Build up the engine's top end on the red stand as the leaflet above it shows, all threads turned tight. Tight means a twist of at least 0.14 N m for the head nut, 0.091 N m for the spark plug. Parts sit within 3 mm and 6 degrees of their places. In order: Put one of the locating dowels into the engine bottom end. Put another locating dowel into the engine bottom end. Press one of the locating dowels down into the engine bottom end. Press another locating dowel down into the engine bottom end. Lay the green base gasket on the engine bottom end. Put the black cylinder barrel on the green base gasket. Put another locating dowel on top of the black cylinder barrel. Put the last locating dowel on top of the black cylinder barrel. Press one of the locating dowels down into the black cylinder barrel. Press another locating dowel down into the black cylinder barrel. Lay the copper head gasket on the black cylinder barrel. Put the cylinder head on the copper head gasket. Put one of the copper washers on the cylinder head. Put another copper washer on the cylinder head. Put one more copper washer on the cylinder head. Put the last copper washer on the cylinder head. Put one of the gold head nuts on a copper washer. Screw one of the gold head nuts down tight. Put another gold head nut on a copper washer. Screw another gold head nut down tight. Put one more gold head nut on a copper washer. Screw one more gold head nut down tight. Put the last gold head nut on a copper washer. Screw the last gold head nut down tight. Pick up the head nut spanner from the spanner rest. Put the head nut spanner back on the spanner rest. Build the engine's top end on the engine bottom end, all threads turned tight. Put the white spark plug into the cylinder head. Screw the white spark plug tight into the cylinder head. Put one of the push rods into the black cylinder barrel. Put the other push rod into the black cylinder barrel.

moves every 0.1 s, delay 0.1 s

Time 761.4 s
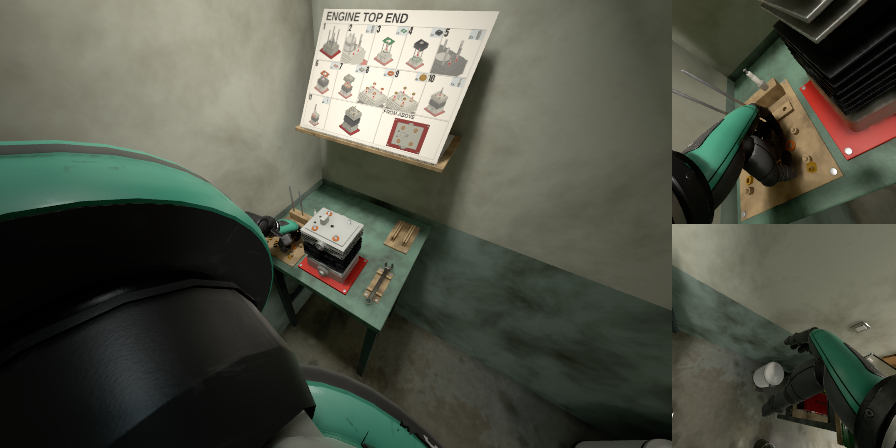C545 R644537223501600500568499573096t515488623i521606624m504606625r487607622l472604602e601550154 L459659378499600500445499417015t517474606i517432608m506456574r490460566l479461560e409583289 E543545

L500508500
L500506500
L500504500
hold
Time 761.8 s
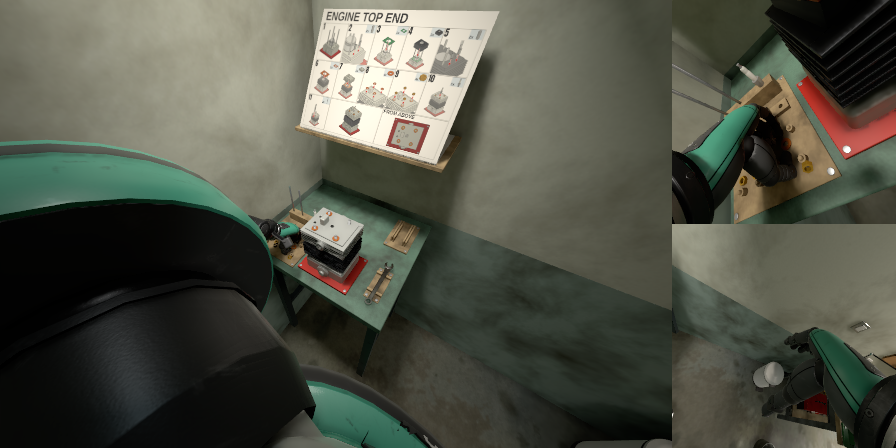C545 R644537223501600500568499573096t515488623i521606624m504606625r487607622l472604602e601550154 L459662378499600499445499417015t517474606i517432607m506456574r490460566l479461560e410584289 E543545

hold
Lt501498501i500502501
Lt500496501i500504501
hold
Lt500496500i500505501
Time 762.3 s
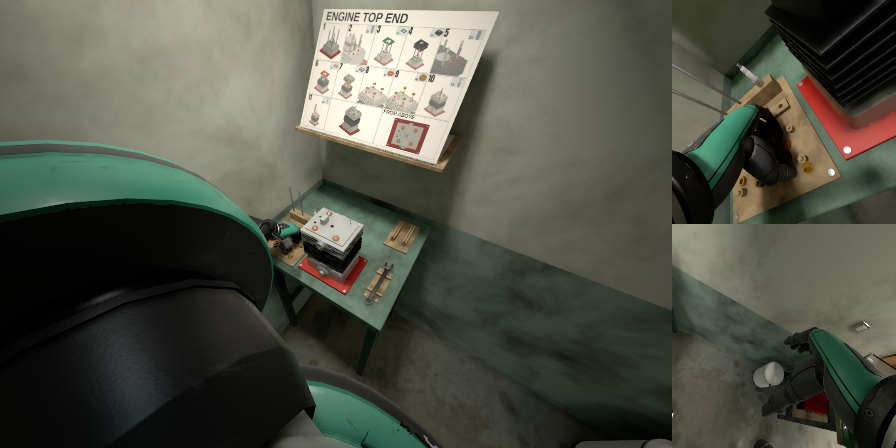C545 R644537223501600500568499573096t515488623i521606624m504606625r487607622l472604602e601550154 L459662378500600500445500417013t517473607i517434607m506456574r490460566l479461560e410584289 E543545

Li501505500
Li501505500
Lt501498500i501505500
Li500502500
